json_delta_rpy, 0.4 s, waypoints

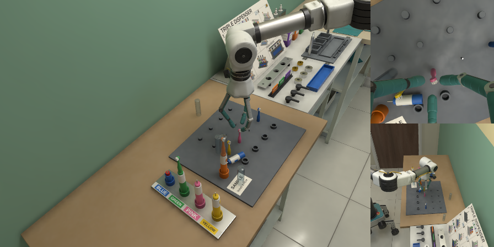R 508 -433 948, -1 0 -100, -99 -15 1, 27, tips 0 -19 199, 17 10 200, -17 10 200. Base. Camera 452 269 1610, 25 -70 -67, -96 -24 -11

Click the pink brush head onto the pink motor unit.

{"arm": {"position": {"x": -2.2, "y": -1.5, "z": -6.8}, "rotation": {"roll": 0.1, "pitch": 0.0, "yaw": 0.8}, "thumb": {"thumb_x": 0.0, "thumb_y": 0.3, "thumb_z": 0.0}, "index": {"index_x": 0.1, "index_y": 0.1, "index_z": 0.1}, "middle": {"middle_x": 0.1, "middle_y": 0.0, "middle_z": 0.0}}, "base": {"forward": -0.1, "left": 0.0, "turn_left": 0.0}}
